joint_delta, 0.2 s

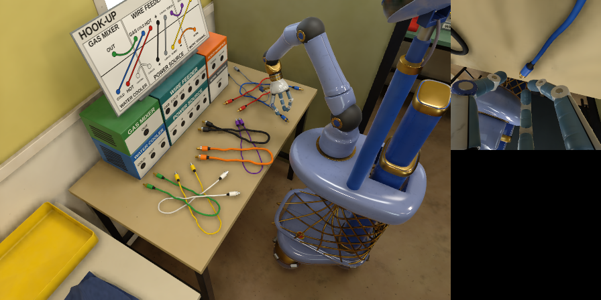R joints 20 37 -7 106 4 68 86, 352 -142 857, -47 22 -86, -43 -91 0, 28, tips 0 -43 146, 10 6 147, -10 6 146. Torso joints 500. Base. Camera -33 956 1911, 36 -53 -76, -85 -52 -4

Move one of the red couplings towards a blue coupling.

R471506530482426511450499t500500500i500500500m500500500 B500500500
